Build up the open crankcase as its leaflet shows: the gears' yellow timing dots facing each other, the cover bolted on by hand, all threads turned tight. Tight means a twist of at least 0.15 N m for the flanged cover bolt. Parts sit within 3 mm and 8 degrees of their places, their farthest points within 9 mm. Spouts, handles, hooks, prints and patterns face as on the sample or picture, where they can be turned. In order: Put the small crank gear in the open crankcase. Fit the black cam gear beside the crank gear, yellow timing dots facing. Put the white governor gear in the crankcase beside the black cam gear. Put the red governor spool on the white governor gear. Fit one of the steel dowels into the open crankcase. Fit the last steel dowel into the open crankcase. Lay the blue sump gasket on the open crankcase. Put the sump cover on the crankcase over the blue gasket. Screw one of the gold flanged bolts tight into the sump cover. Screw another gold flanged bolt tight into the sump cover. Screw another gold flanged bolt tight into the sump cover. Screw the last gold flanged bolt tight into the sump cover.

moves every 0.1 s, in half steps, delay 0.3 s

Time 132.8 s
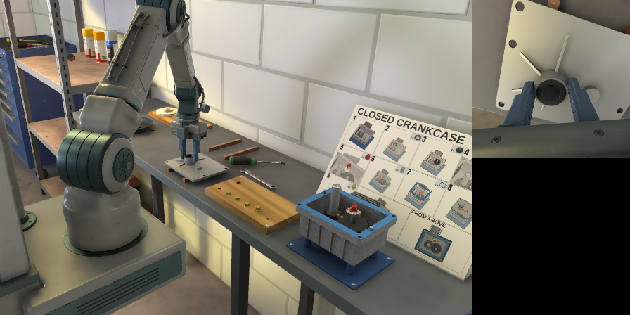C524 R465639553499600500588501453036e460518490

R500486500
R500474497
R511460485
R524450470
R543446451
R556448436
R564452426
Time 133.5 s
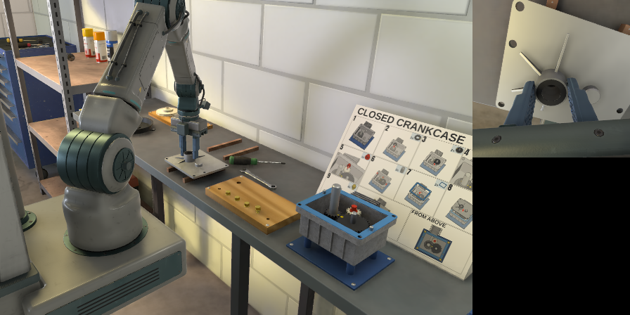C524 R467633551499600500588501453036e460513485

R565456425
R565458422
R565460422
R565460422
R567462424
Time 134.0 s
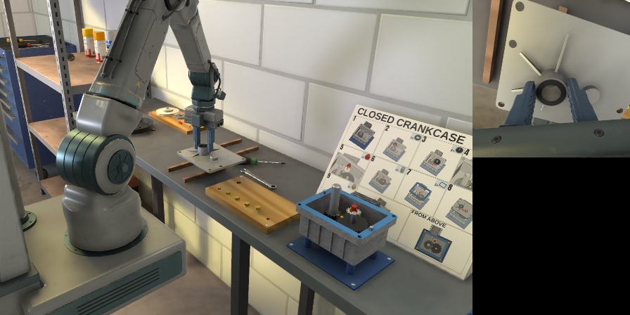C524 R482621534499600501588501453036e465502469

R567464424
R567464421
R567464421
R568466423
R567468424
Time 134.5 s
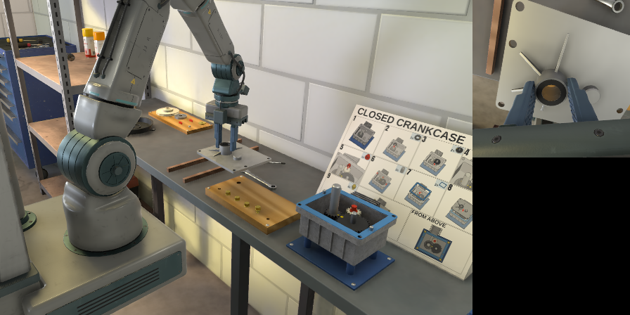C524 R500612514499600501588501453036e466496453

R567468424
R567468421
R567468421
R569470420
R570472421
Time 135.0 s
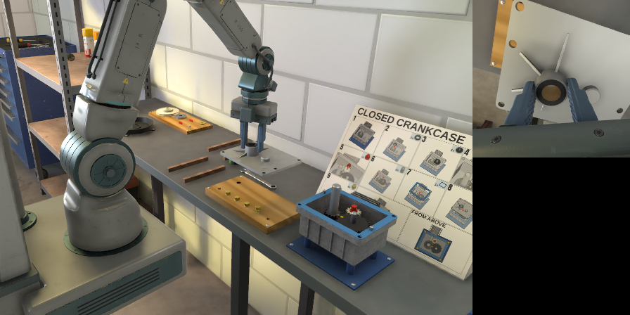C524 R518603493499600500588501453036e466493443

R568474423
R567476421
R569476420
R570478418
R570482421
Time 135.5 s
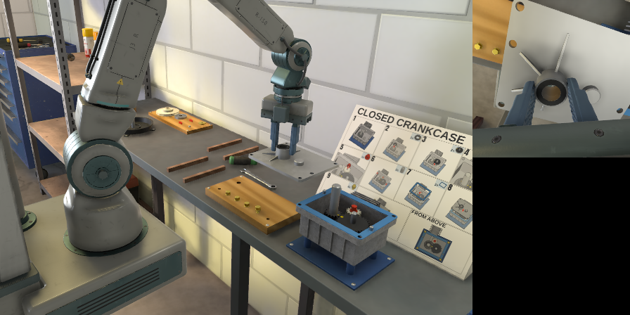C524 R536596472499600500588501453036e470493436

R568490423
R559500433
R546510446
R526516468
R508520488
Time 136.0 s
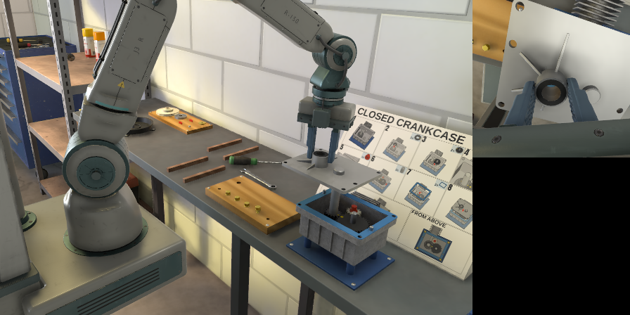C524 R554593451499600500588501453036e479496432

R500512500
hold
hold
hold
R500502500
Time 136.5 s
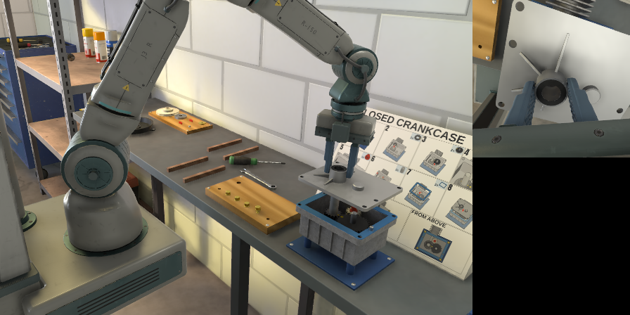C524 R559597446499600500588501453036e482498431

R500508500
R500512500
R500510500
R500512500
R500516500
R500522500
